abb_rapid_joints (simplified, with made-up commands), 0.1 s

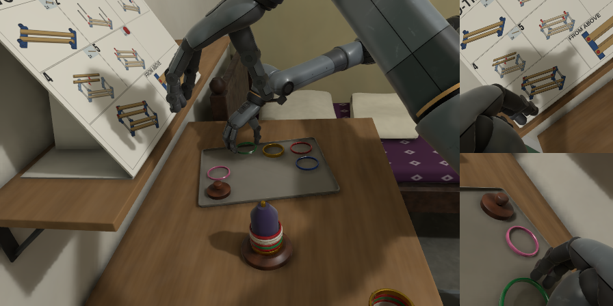R joints 41 67 -48 103 70 -49 9, 627 -237 46, 0 1 -100, 84 55 1, 66, tips 16 4 124, 27 85 124, 6 87 125, -16 80 121. L joints 73 77 -27 109 82 -101 45, 557 265 432, 0 0 -100, -100 0 0, 96, tips 17 13 122, 29 -106 123, 6 -107 125, -18 -107 121. Torso joints 590. Camera 452 714 617, 20 -83 -53, -98 -16 -11
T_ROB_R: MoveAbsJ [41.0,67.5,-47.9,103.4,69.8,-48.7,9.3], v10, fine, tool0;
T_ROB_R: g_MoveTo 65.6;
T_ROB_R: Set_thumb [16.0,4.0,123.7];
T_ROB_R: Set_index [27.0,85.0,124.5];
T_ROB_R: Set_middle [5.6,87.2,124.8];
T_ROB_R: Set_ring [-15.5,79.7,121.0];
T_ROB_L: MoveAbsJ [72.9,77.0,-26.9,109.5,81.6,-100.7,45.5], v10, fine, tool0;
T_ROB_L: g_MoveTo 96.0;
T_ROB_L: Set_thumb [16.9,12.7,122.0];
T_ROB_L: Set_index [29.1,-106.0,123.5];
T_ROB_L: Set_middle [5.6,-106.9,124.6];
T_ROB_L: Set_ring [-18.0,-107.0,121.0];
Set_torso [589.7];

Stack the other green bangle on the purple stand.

T_ROB_R: MoveAbsJ [43.3,67.1,-47.3,107.7,67.6,-52.7,15.1], v300, fine, tool0;
T_ROB_R: g_MoveTo 51.0;
T_ROB_R: Set_thumb [17.2,6.6,123.1];
T_ROB_R: Set_index [27.0,81.8,124.4];
T_ROB_R: Set_middle [5.6,86.7,124.7];
T_ROB_R: Set_ring [-15.7,79.4,120.9];
T_ROB_L: MoveAbsJ [72.8,77.0,-26.9,109.4,81.5,-100.6,45.4], v10, fine, tool0;
